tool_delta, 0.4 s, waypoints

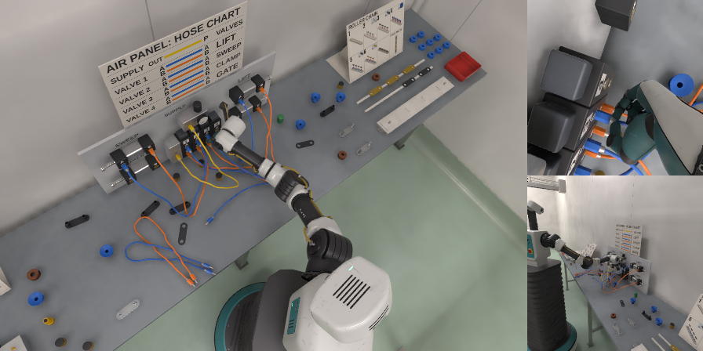R -77 1339 779, -76 65 -7, 56 71 43, 0, tips 16 37 106, 19 54 108, 6 45 63, -11 43 56, -22 42 51. Base. Camera 2301, 10 90 43, 99 -11 0

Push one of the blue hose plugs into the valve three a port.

R498499500500500500500t502509496i502490494m500500500r500500500l501499500
